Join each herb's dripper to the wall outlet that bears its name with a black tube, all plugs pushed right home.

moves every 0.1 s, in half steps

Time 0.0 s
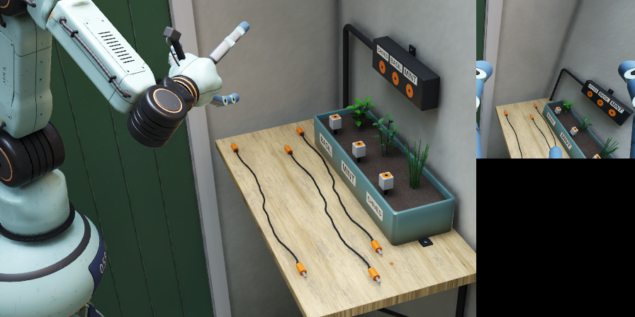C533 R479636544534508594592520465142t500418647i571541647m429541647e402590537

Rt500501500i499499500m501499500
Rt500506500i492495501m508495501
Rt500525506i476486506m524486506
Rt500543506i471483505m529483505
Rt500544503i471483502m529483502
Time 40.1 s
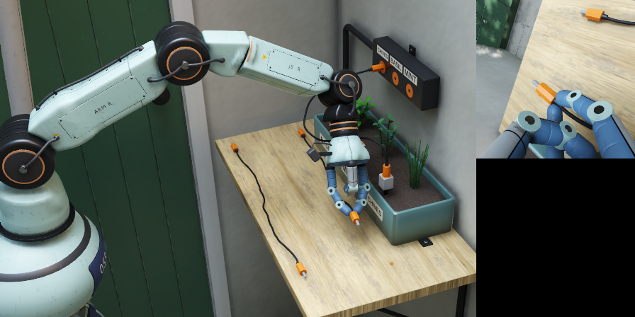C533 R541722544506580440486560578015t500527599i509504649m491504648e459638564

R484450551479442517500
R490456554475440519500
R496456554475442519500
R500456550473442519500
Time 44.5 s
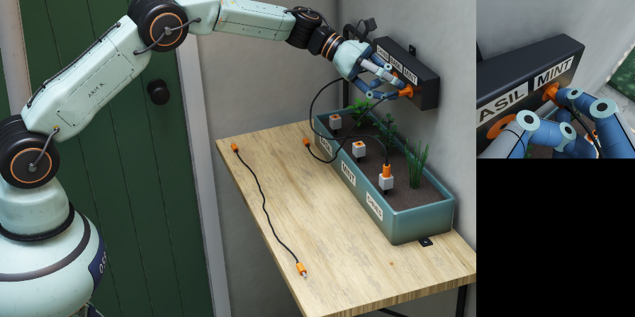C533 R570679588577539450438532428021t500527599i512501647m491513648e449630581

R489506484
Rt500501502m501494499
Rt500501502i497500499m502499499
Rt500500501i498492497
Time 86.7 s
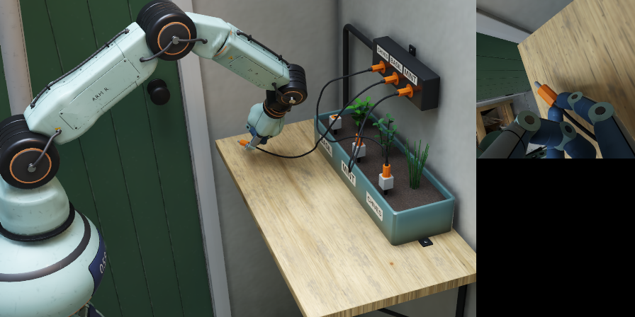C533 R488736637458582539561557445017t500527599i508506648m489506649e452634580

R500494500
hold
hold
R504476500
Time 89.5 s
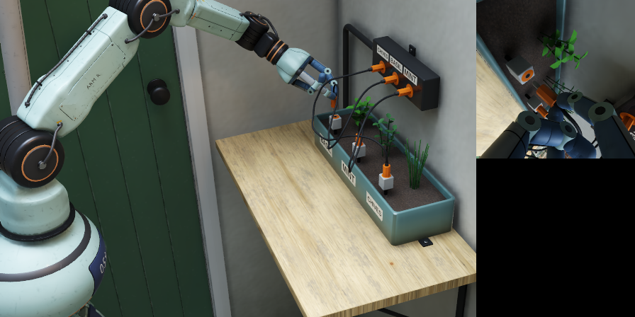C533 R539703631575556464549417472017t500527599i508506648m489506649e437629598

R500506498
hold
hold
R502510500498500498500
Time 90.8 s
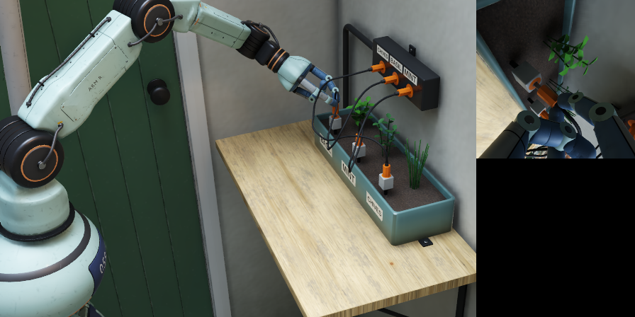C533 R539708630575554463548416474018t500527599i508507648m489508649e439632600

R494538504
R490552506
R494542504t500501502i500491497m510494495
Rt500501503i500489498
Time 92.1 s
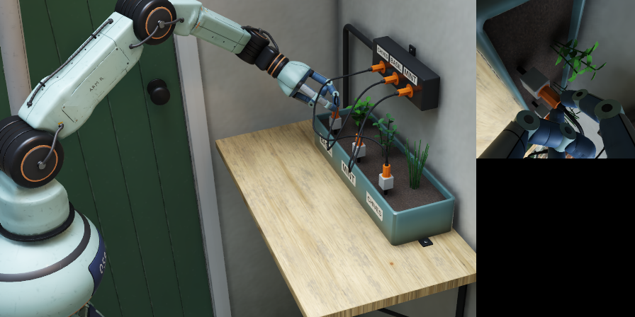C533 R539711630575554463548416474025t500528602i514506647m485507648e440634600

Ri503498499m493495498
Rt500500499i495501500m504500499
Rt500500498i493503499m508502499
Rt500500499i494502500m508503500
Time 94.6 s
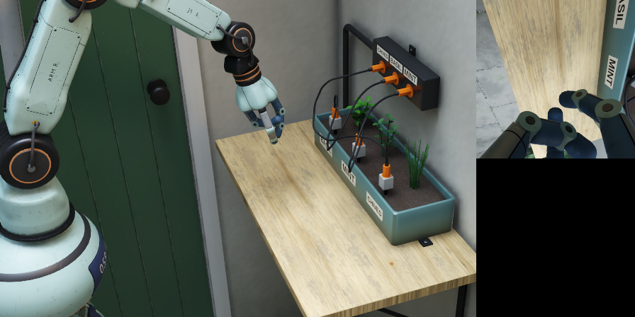C533 R502707590529596500590473467020t500528601i511507646m488506646e419597561

R491488400520498493500t500499498
R495490420512500494500
R498494444504500496500
R499498472500500498500
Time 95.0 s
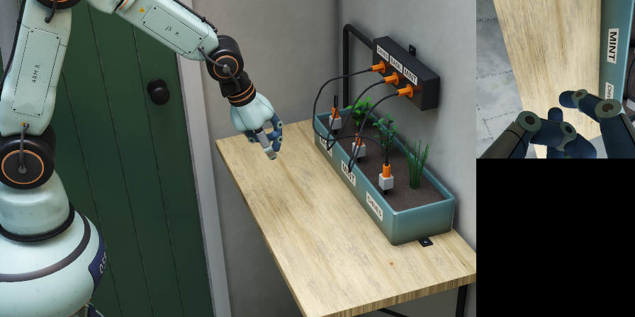C533 R501705572533594510589472464020t500527599i511507646m488506646e412593553

R498500492
Rt500500501
R500500500
Rt500489523i503502500m497502500
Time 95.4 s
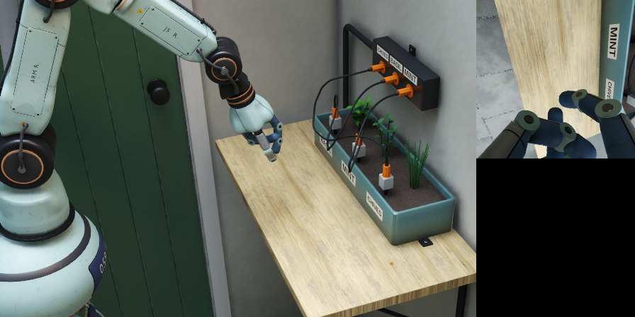C533 R500705571533594510589472464020t500527599i511507646m488506646e412593552

Rt500456544i514508500m487508500
Rt500440540i518510500m477514500
Rt500436523i530517500m473516500
Rt500450507i528516502m468518500
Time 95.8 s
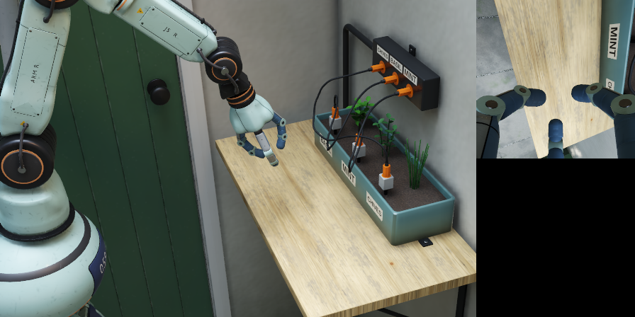C533 R500705571533594510589472464051t500470645i529517647m469518647e412593552

Rt500465503i536521500m468519500
Rt500466500i529517500m472516500
hold
Rt500486498i510506498m491505499
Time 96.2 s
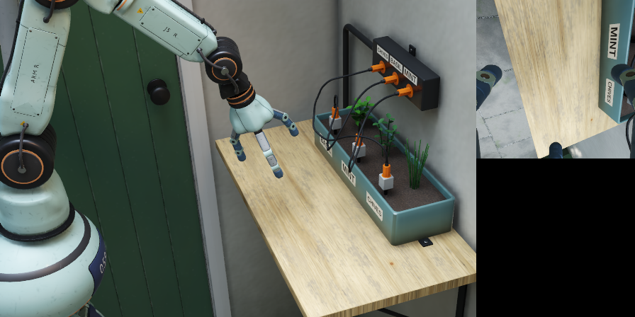C533 R500705571533594510589472464137t500424648i567538648m434538647e412593552

Rt500495499m495503499
Rt500499500
Rt500499500
Rt500499500
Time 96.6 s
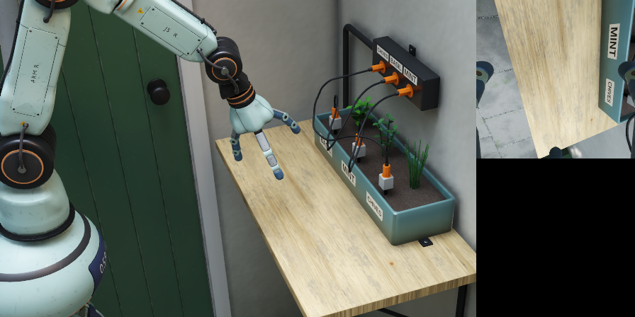C533 R500705571533594510589472464142t500419647i570541646m429541646e412593552

hold
hold
hold
hold
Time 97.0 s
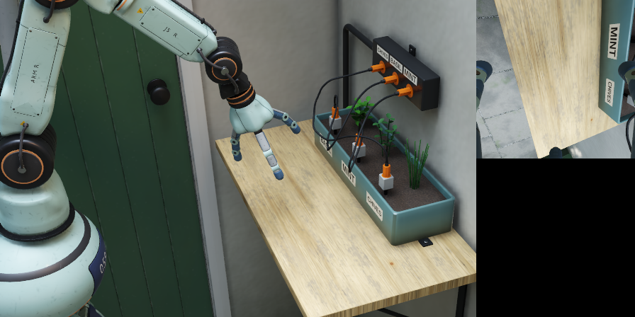C533 R500705571533594510589472464142t500418647i570541646m429541646e412593552

hold
hold
hold
hold
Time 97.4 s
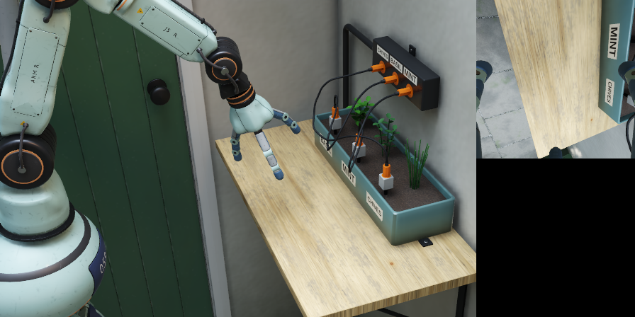C533 R500705571533594510589472464142t500418647i570541646m429541646e412593552

done
